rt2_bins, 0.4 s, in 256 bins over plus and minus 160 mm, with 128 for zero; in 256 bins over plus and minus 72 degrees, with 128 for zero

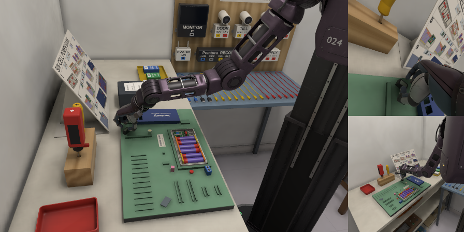R 425 -507 31, -1 0 -100, 36 -93 0, 11, tips 14 23 91, 14 56 92, 5 36 62, -8 34 55, -17 33 50. Base. Camera 871 126 603, -62 -56 -55, -70 71 7

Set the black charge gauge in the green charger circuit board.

0 128 128 127 128 128 128 248 128 129 128 129 124 128 128 128 128 128 128 128 128 128 128 128 128 128
